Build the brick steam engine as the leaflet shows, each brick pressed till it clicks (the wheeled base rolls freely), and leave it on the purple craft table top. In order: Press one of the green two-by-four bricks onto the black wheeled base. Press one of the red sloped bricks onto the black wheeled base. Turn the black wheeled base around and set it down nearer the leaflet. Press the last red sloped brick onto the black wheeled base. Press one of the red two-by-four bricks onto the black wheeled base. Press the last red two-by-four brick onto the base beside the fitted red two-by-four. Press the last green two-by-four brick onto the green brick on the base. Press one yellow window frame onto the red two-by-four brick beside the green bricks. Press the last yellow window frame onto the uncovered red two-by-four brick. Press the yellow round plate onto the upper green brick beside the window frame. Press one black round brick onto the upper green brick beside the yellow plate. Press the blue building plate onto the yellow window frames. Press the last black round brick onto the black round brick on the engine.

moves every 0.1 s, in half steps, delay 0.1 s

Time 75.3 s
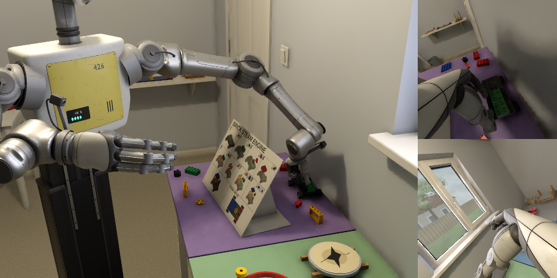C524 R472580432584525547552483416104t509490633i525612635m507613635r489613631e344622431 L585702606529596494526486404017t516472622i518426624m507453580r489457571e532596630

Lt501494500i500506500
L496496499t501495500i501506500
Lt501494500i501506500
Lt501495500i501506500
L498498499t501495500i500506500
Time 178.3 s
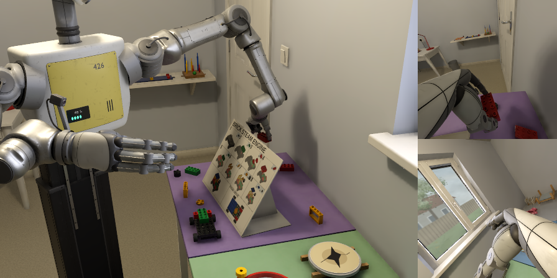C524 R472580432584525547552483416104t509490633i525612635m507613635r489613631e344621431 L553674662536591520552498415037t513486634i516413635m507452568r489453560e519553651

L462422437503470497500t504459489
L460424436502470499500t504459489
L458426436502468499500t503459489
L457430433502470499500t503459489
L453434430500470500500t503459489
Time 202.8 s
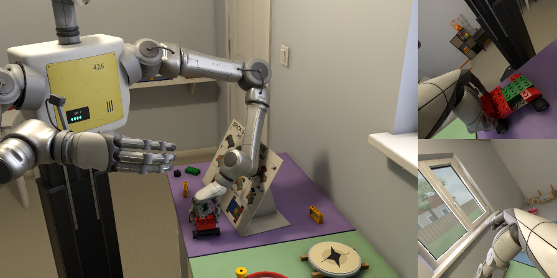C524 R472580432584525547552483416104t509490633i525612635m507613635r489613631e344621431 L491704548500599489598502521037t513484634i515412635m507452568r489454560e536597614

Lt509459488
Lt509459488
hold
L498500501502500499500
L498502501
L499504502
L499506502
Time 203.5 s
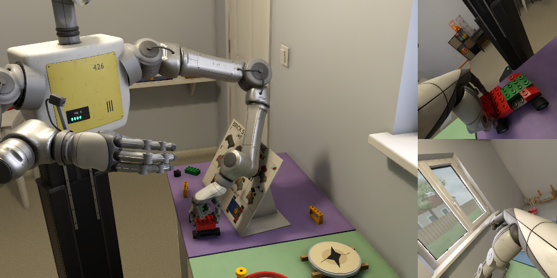C524 R472580431584525547552483416104t509490633i525612635m507613635r489613631e344621431 L491705548501599490598501520037t513484634i515412635m507452568r489454560e537597613

L498504501
L498504501
L498506501
hold
hold
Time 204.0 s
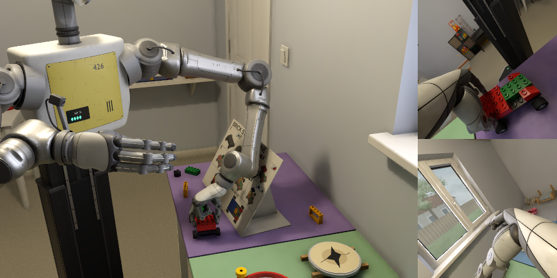C524 R472580432584525547552483416104t509490633i525612635m507613635r489613631e344621431 L491705548501599490598501520037t513484634i515412635m507452568r489454560e537597613

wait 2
Lt507461489i505539490
L498502501t503480497i502519498
L498500501t500500501i500500501
L499498502t500501500i500499500
hold
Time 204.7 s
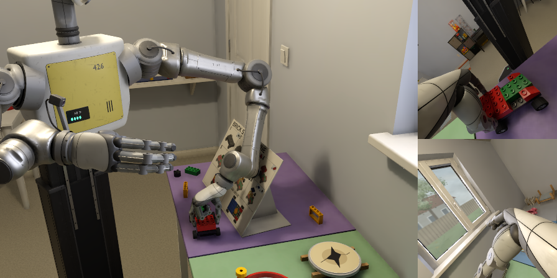C524 R472581431584525547552483416104t509490633i525612635m507613635r489613631e344621431 L491705548501599490598501520039t513486634i515411635m507452568r489454560e537597613

Li500500499
L498496499t500501500i500499500
L496484499t499505499i500496500m500500501r500500501
L496472499t499510499i501492500m500501506r500502505
L496472499t499507500i501494500m500502508r500503507
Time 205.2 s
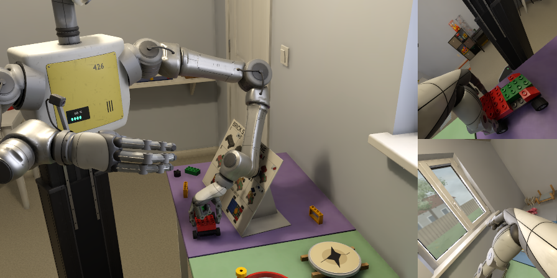C524 R472580431584525547552483416104t509490633i525612635m507613635r489613631e344621431 L491704548501599490598501520043t512489634i515408635m507452568r489454561e537596613

L498480499i501498500m500501508r500502507
L498488501t500499500i500502500m500500506r500500505
Lt500499500i500502500r500500503
Lr500500502
hold
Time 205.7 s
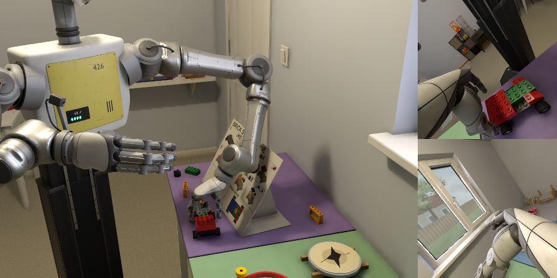C524 R472581431584525547552483416104t509490633i525612635m507613635r489613631e344621431 L490700548501599490598501520050t511495634i516404635m507453579r489457570e537593614

Lt500497500i500503500
Lt501494500i500506500
Lt501491500i500509500
Lt501490500i500510500
Lt502489500i501511500
Lt501491500i500511500
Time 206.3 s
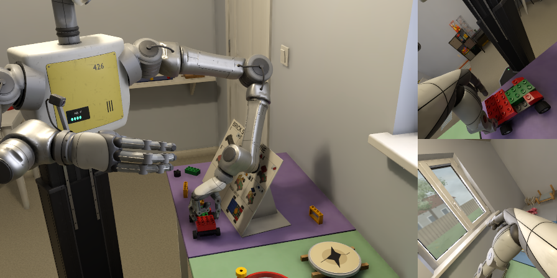C524 R472581431584525547552483416104t509490633i525612635m507613635r489613631e344621431 L490700548501599490598501520031t513482634i516417635m507453580r489457571e537593614

Lt501493500i500505500
Lt500499500i500501500
Lt500495499i501510498m500500499r500500499
Lt500502500i500501500m499500501r500500501
Lt500499501i500500501r500500501
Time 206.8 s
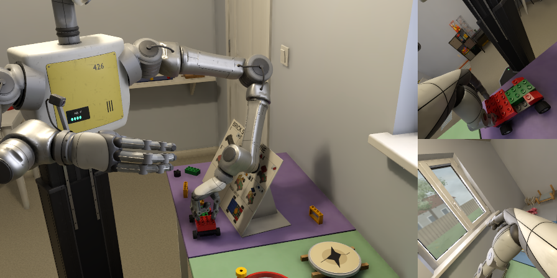C524 R472581431584525547552483416104t509490633i525612635m507613635r489613631e344621431 L490700548501599490598501520019t514475633i517427634m507453579r489457571e537593614

Lt500495500i500504500m500500501r501500500
Lt501481496i502518495m500500497r500500497
Lt500499500i499498500m500499500r501500500
Lt499506501i499491502m500500501r500500501
hold
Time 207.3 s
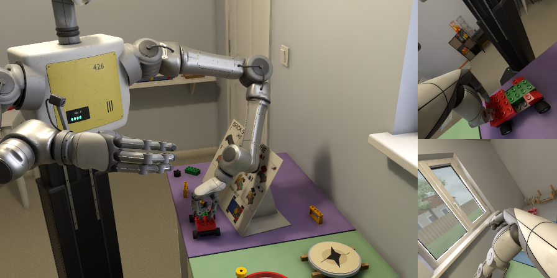C524 R472581431584525547552483416104t509490633i525612635m507613635r489613631e344621431 L490700548501599490598501520011t516468633i517431634m507453579r490457570e537593614

L498498499
hold
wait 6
L500500500
L500504500
L498510501
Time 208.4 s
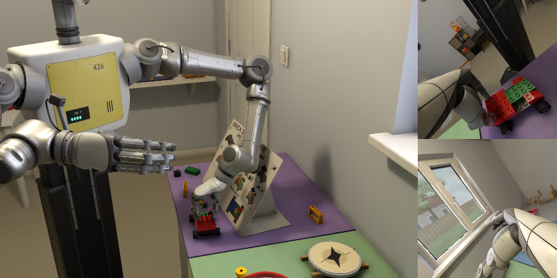C524 R472581431584525547552483416104t509490633i525612635m507613635r489613631e344621431 L490700548501599490598501520020t514475634i516424636m507453580r489457571e537593614

L498512501
L499514502
L501520502501500498500
L503526505t500499500e499514489
L505532506i500499500
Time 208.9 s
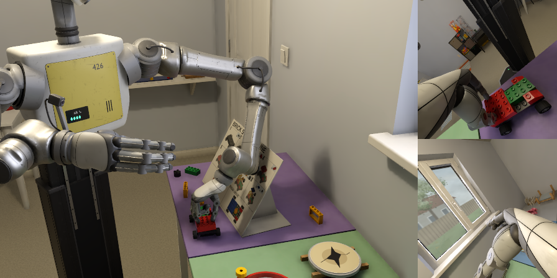C524 R472580432585525547552483416104t509490633i525612635m507613635r489613631e344621431 L490701548501599490598501520020t514476634i516425635m507453580r489457571e537595613

L505538506
L505538506501500496500t500496500i500501501
Lt501490498i501506500m500500498r500500498
L506536508t501482496i502513498m500500496r500500497
Lt502477494i503518496r500500497
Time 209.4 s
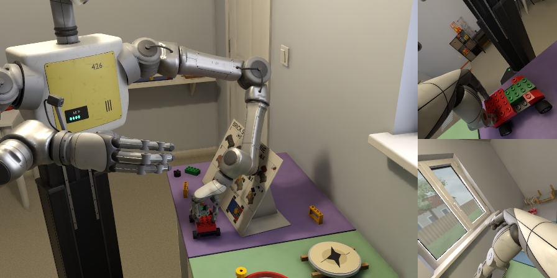C524 R471581431585525547552483416104t509490633i525612635m507613635r489613631e344621431 L490702547499599489598503519021t514477634i516426633m507453579r489456570e537595613

Lt502476494i503519496m500500497r500500497
L504530507t502476494m500500497r500500497
L494518505t501483497i501509498m500500497r500500497
L495510503t501486498i501506499m500500497r500500497
L495504503t501490499i501502500m500500497r500499497
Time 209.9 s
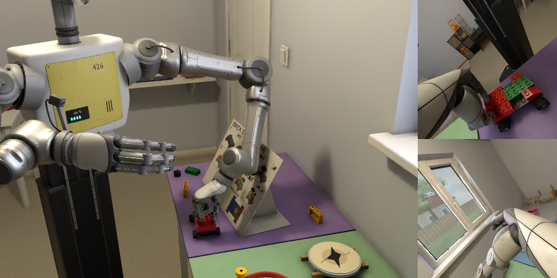C524 R472581431584525547552483416104t509490633i525612635m507613635r489613631e344622431 L491703548503599490598499520012t515472633i517434633m507453573r489456565e537594612

L493502502t500494499i500499500m500500497r500499497
L494500500499500504500t500497500i500497501m500500497
L494498500t500498500i500495502m500499498r500498499
L496496501t500502501i499492502m500500510r500501509
Lt500502500i499493501
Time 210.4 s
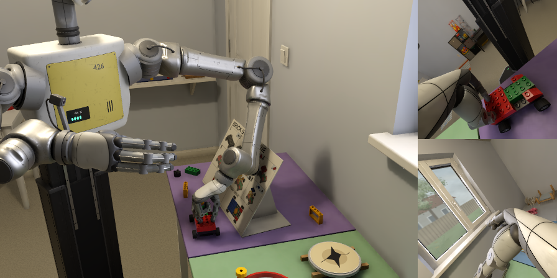C524 R472580432584525547552483416104t509490633i525612635m507613635r489613631e344621431 L491702548501599490598501519015t515472634i517430635m507453570r489455562e537594613

L498496501t500503501i499494501
Lt500501500
Lr500500501
R498498501 Li500501500
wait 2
L500496500
L500492500
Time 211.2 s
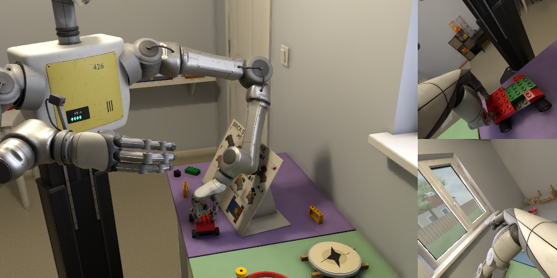C524 R472580431584525547552483416104t509490633i525612635m507613635r489613631e344621431 L490702548501599489598501519019t515474634i516424636m507453580r489456571e537594613

L498492501
L498496501
hold
hold
L496494501
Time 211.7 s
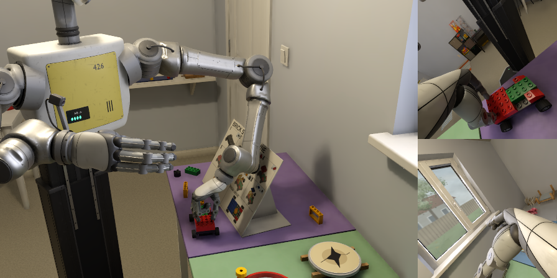C524 R472580431584525547552483416104t509490633i525612635m507613635r489613631e344621431 L491700548501599489598501520019t515474634i516424636m507453580r489456571e537593613

L487474501t500504500i500497500
L479452500t499507500i500493500
L472426504t499507500i500493500
L469410514499498502500
L482412541498490506500
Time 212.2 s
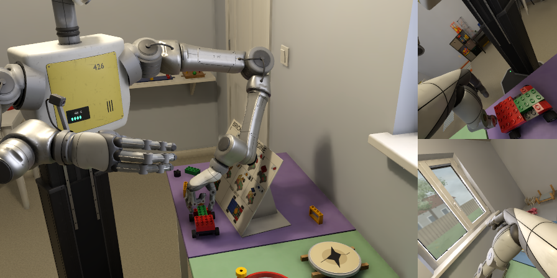C524 R472580431584525547552483416104t509490633i525612635m507613635r489613631e344621431 L486688548501599489598501520030t513481634i516417636m507453580r489456571e539586614

L501424569497484510500
L515436585494480513500
L522444592492478514500
L523448594492478512500
L523452594491478510500
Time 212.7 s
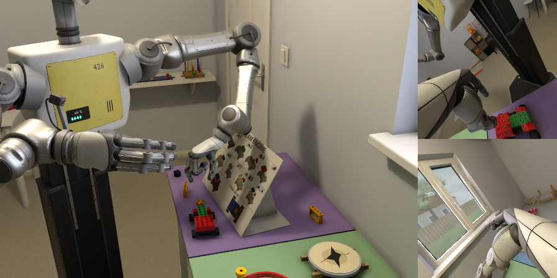C524 R472580432584525547552483416104t509490633i525612635m507613635r489613631e344621431 L488670567494599484593511535031t513482634i516416636m507453580r489456571e529569640

L522456596491478510500
L521460600491476510500
L516470604490476505500
L508482609489478503500
L499496612489478501500
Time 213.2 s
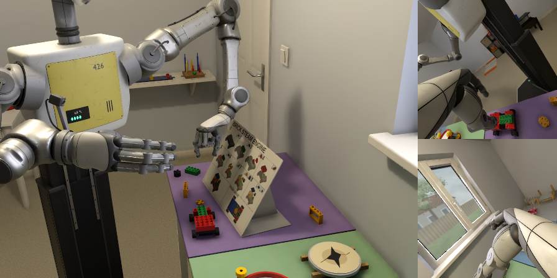C524 R472580432584525547552483416104t509490633i525612635m507613635r489613631e344621431 L493660593491596474583522552031t513482634i516416636m507453580r489456571e511545657

L491510612491478502500
L480526605492478500500e484496512
L472540598491480495500
L463552591491480493500
L458558588494480492500
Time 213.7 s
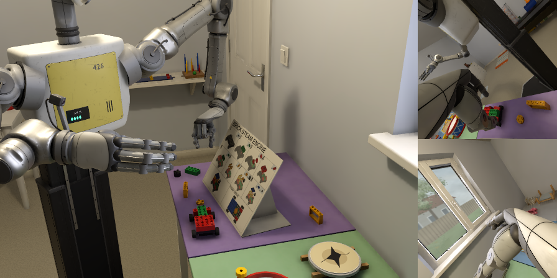C524 R472580432584525547552483416104t509490633i525612635m507613635r489613631e344621431 L489666620498593463571528564031t513482634i516416636m507453580r489456571e505539661

L457558585495482490500
L457558585498482487500e526572503
L456556587498482485500e513578514
L456552589499482483500e500580523
L459546590500482479500
